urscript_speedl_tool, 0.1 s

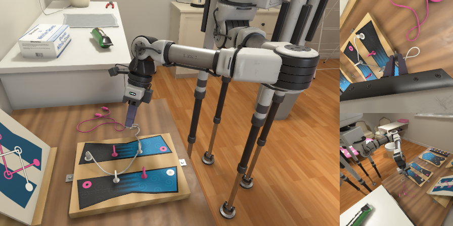R -96 438 564, -21 95 -24, 11 27 96, 10. Base. Camera 505, 4 58 82, 100 -6 0

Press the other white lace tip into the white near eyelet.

speedl(in_tool([-0.208, -0.085, -0.001, 0.11, -0.78, 0.91]), a=5)
rq_move(255)
set_base([0.000, 0.000, 0.00])
